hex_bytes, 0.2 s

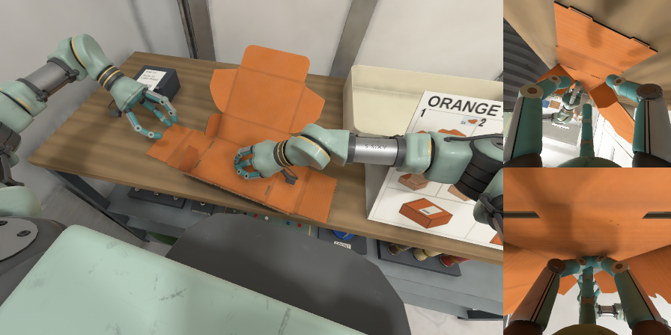R -29 510 360, -66 69 30, -67 -36 -65, 0, tips 0 1 142, 2 9 146, -7 5 148. L -240 447 452, 67 68 -29, -23 57 79, 58, tips 0 41 147, 31 -18 147, -30 -17 147. Base. Head 19 55. Camera 1363, 0 82 57, 100 0 0

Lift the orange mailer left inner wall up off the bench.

800800800800800800AFA8008008008008008008008008008478517B77FD81163EAA88008117F47A88267E78478227E6800800800800800
